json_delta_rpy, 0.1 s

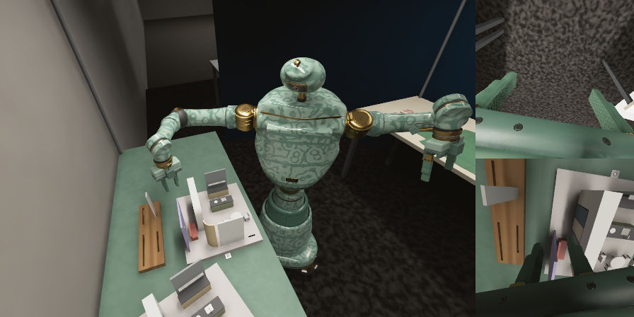R 395 -501 223, 0 1 -100, -78 62 1, 36. L 313 453 367, 20 16 -97, -60 80 0, 110. Base. Camera 1015 -50 908, -76 -19 -62, -21 98 -5

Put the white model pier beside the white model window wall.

{"right": {"position": {"x": 2.9, "y": -24.5, "z": -4.1}, "rotation": {"roll": 0.1, "pitch": 0.0, "yaw": -4.6}}}
